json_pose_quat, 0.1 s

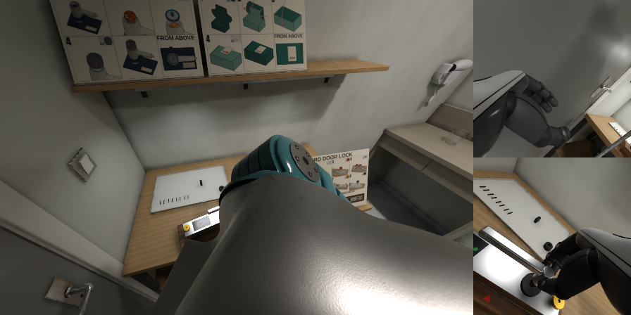R 157 -467 960, 10 4 -99, 61 -79 3, 13, tips 15 31 124, 25 60 126, 7 59 125. L 117 267 950, 34 -92 -18, -94 -35 -1, 38, tips 15 -20 124, 21 -74 125, 4 -74 125. Base. Head -76 40. Camera 43 -82 1557, 19 -74 -65, -97 -25 0
{"right": {"position": [0.157, -0.467, 0.960], "rotation": [0.003, -0.945, -0.321, -0.054], "gripper": 0.013, "thumb": [0.015, 0.031, 0.124], "index": [0.025, 0.060, 0.126], "middle": [0.007, 0.059, 0.125]}, "left": {"position": [0.117, 0.267, 0.950], "rotation": [0.365, 0.628, -0.440, 0.528], "gripper": 0.038, "thumb": [0.015, -0.020, 0.124], "index": [0.021, -0.074, 0.125], "middle": [0.004, -0.074, 0.125]}, "base": [0.000, 0.000, 0.000], "head": [-1.321, 0.707]}

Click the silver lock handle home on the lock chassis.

{"right": {"position": [0.157, -0.467, 0.955], "rotation": [0.004, -0.945, -0.322, -0.055], "gripper": 0.000, "thumb": [0.019, 0.054, 0.116], "index": [0.022, 0.047, 0.121], "middle": [0.006, 0.049, 0.121]}, "left": {"gripper": 0.039, "thumb": [0.015, -0.019, 0.124]}}
